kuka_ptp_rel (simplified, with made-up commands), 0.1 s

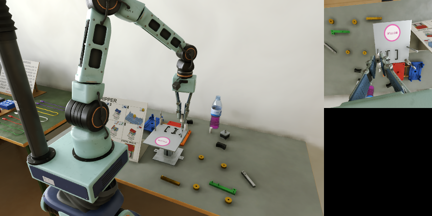R joints 3 15 -35 115 11 53 -54, 367 -227 264, 0 1 -100, -17 98 1, 14. Torso joints 372. Base. Camera -459 -486 743, 81 35 -46, 40 -92 0

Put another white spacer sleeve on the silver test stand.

PTP_REL {A1 0.09, A2 0.16, A3 0.06, A4 0.10, A5 0.13, A6 -0.23, A7 -0.12}
GRIP(6.8)
